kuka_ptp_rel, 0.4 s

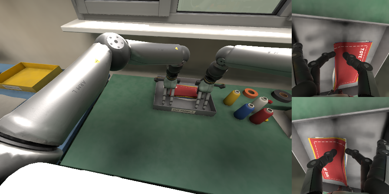R joints 110 32 -125 83 -61 10 -38, 659 -250 858, 20 0 -98, -98 0 -20, 20, tips 0 -18 145, 23 94 136, 0 20 146, -23 95 135. L joints 104 -9 -121 57 -64 18 -19, 660 -50 856, 20 1 -98, 98 1 20, 17, tips 0 15 144, 23 -96 135, 0 -20 146, -23 -95 135. Torso joints 649. Base. Camera 134 11 1373, 65 11 -75, 16 -99 0

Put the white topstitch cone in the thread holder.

R: PTP_REL {A1 -0.34, A2 -1.81, A3 -0.16, A4 -3.76, A5 -2.03, A6 4.69, A7 -1.89}
R: GRIP(33.8)
R: SET_thumb({thumb_x 0.0, thumb_y 1.3, thumb_z -0.1})
R: SET_index({index_x 0.0, index_y 3.8, index_z -2.9})
R: SET_middle({middle_x 0.0, middle_y -0.9, middle_z -0.3})
R: SET_ring({ring_x 0.0, ring_y 3.2, ring_z -2.7})
L: PTP_REL {A1 -0.58, A2 -2.43, A3 -1.47, A4 -5.82, A5 -1.81, A6 6.02, A7 -3.31}
L: GRIP(34.3)
L: SET_thumb({thumb_x 0.0, thumb_y 1.3, thumb_z 0.1})
L: SET_index({index_x 0.0, index_y -2.7, index_z -1.1})
L: SET_ring({ring_x 0.0, ring_y -3.1, ring_z -3.3})
